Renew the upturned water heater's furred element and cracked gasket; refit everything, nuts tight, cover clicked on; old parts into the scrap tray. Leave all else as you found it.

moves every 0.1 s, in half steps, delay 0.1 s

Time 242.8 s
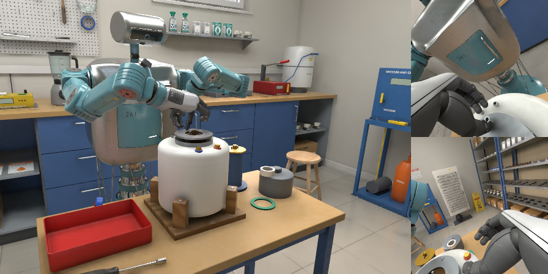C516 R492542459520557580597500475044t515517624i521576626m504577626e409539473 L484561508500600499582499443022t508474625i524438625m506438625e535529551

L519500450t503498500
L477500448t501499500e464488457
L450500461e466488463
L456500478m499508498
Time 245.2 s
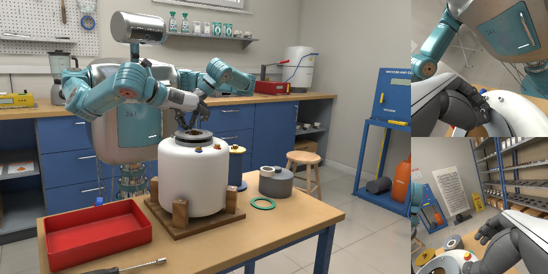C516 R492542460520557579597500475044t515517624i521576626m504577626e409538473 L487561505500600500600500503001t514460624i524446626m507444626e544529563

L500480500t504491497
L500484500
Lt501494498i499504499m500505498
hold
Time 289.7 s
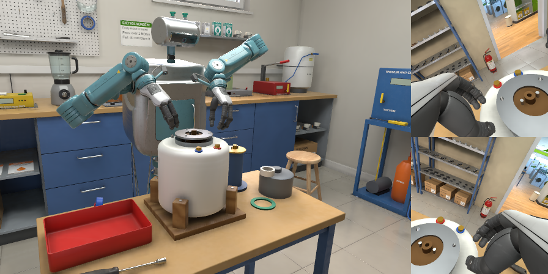C516 R474555481531594516540503409025t516529623i523569625m506569624e389550502 L513559505479596484440500580036t515478624i524428625m506428625e555490583

R496526516491512509500t500495501m500502501
R497516508
R500504502500502502500
hold
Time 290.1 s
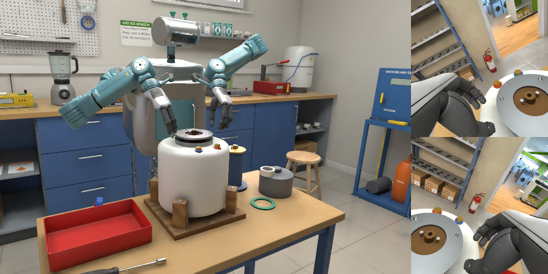C516 R473559484525596508532499405036t515521624i524572625m506572625e390551502 L513559505479596484440500580036t515478624i524428625m506428625e555490583

R500500500
hold
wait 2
R500502500
hold
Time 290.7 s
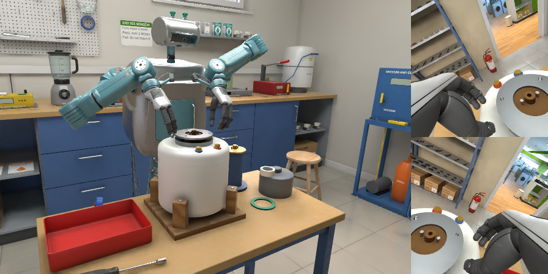C516 R473559484525596508531500405036t515521624i524572625m506572625e390551502 L513559505479596484440500580036t515478624i524428625m506428625e555490583

hold
hold
R500510498 L500512500
R498522498498500500500 L500524500
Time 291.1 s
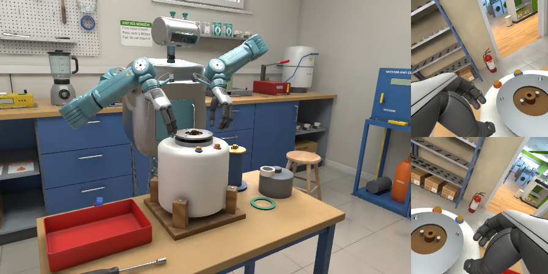C516 R473560484525596508531500405036t515521624i524572625m506572625e390551502 L513560505479596484440500580036t515478624i524428625m506428625e555490583

R498530500 L498530500
R500528500 L498528498
R504522504 L496522498
R511516505 L493516495
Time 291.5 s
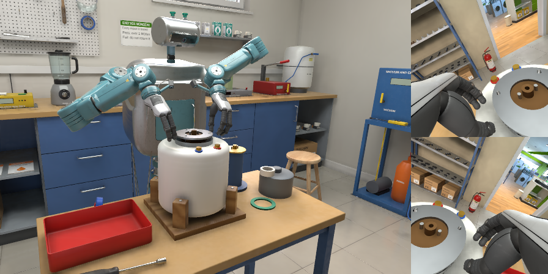C516 R473565484525597507531499405036t515521624i524572625m506572625e388554503 L512565505479596484440500580036t515478624i524428625m506428625e555492581

R515510507 L487508493
R517504508 L483504492
R515498509 L485502491e495512488
R513498507 L487500493e501518490
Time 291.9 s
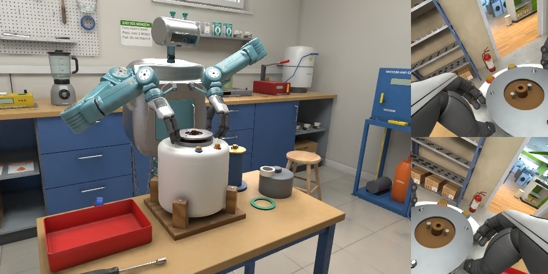C516 R476567485525597507531499405036t515521624i524572625m506572625e391556503 L509567503479597484440500580036t515478624i524428625m506428625e554494579

R511500505 L489500493
R509500505 L491498495
L492500497
Rt503500500
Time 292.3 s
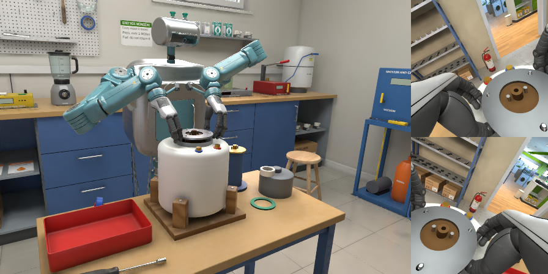C516 R477567486525597507531499405036t513522624i523573625m506572625e393556502 L508567502479597484440500580036t513479624i523427625m506428625e553496577

R504496502 L494494499
R504492502t504500500 L494490499t503500500i501501500
R504486502t505500500 L494486499i501502500
R504484504i501499500 L496484498t504499500
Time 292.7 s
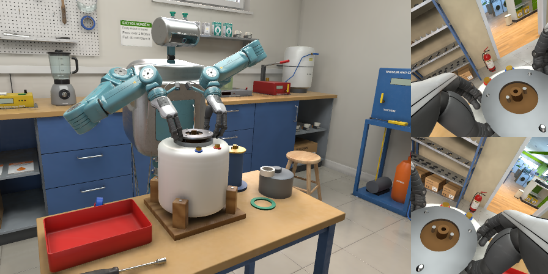C516 R477566486524597507531500405037t512521624i523573625m506572625e394556502 L508566502479597485440500580037t513479624i523426626m506428625e553496577

R504484504t506500501 L496482498t504499500
R504482504502500500500e507486493 L498480500t504499500
R513466509e521478490 L504464504t505499500i501503500
R528452515t507501500e535464485 L517452512500500500500i501503499
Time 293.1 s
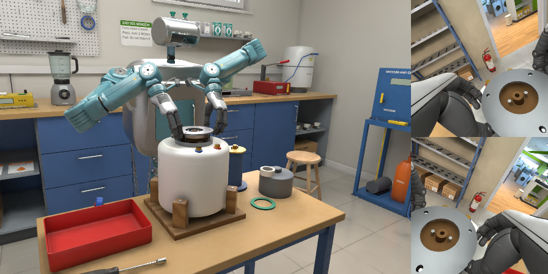C516 R478563486524597508531500405037t513521625i524572625m506572625e395554501 L508563502479597485440500580037t514479624i524427626m506428625e553495578

R549462525500496498500e547462483 L537462525500498500500
R565484532500492498500e559478488 L551484533500496500500t505499500
R574496535500492498500t507501500e570492495 L560496536498494500500
R576498535500492500500 L560496538498494500500t505499500i501503500
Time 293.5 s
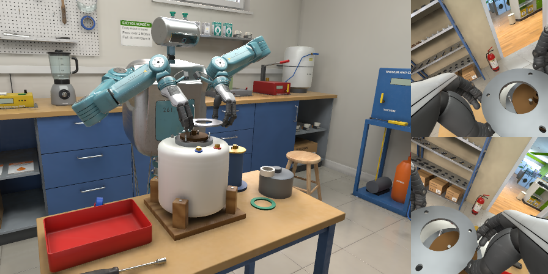C516 R487557491524597509534500406036t514521625i524572625m506572625e403548498 L518558507480597484437500578036t514479624i524427625m506428625e559491585

R574496537500492498500t508501500 L560496540500494500500
R574496537500492498500i501499501 L560498538500494502500
R574496537500494498500t508501499 L560496538500494502500t505499500e536502557
R576500537500494498500 L560500538498494500500e531504555
